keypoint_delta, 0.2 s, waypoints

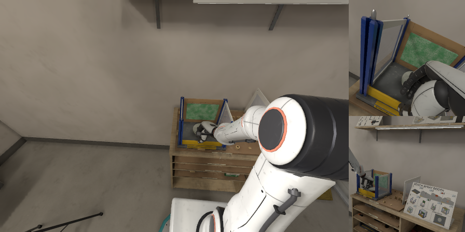R 167 699 509, -22 97 6, 6 -5 100, 20, tips 22 46 176, 34 87 178, 9 87 178, -14 57 93, -30 54 83. Base. Camera 821, 0 70 72, 100 0 0

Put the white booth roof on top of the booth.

R500474501499499504499499495t500500500m500500500r500501500l500501501
